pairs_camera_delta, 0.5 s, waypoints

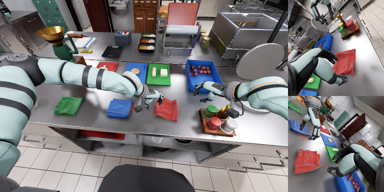R 234 3 470, -13 46 88, -51 -79 33, 23, tips 13 22 104, 18 57 106, 3 57 105. L 47 43 535, 6 62 78, -90 37 -23, 51, tips 13 -7 104, 18 -71 105, 3 -71 105. Base. Head 6 46. Camera 1426, -1 -64 -76

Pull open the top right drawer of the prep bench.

R: position x=+0 y=+1 z=+0 thumb thumb_x=+0 thumb_y=+0 thumb_z=+0 index index_x=+0 index_y=+0 index_z=+0 middle middle_x=+0 middle_y=+0 middle_z=+0 | L: position x=+90 y=-3 z=+72 rotation rx=+0.0 ry=+16.0 rz=+23.0 grip=+1 thumb thumb_x=+0 thumb_y=+0 thumb_z=+0 index index_x=+0 index_y=+0 index_z=+0 middle middle_x=+0 middle_y=+0 middle_z=+0 | base forward=+0 left=+0 turn_left=+0.0 | head pan=+0.1 tilt=+0.0
